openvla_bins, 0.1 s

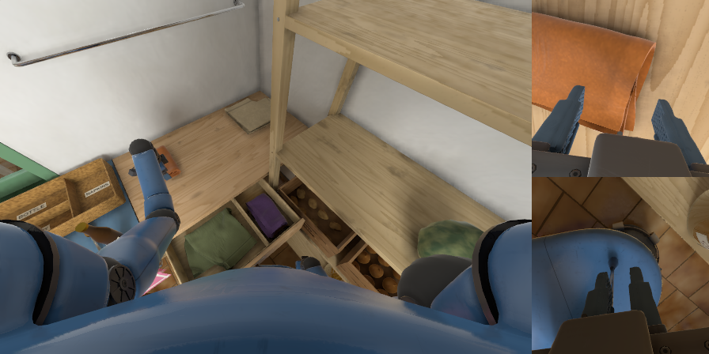R 194 480 974, 0 44 90, 100 0 0, 21. L -498 -29 887, -15 34 93, 59 79 -20, 73. Base. Head 0 58. Camera 1592, 0 -53 -85

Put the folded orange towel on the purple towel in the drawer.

128 128 128 128 128 128 57 128 128 129 127 129 127 198 128 128 128 128 128
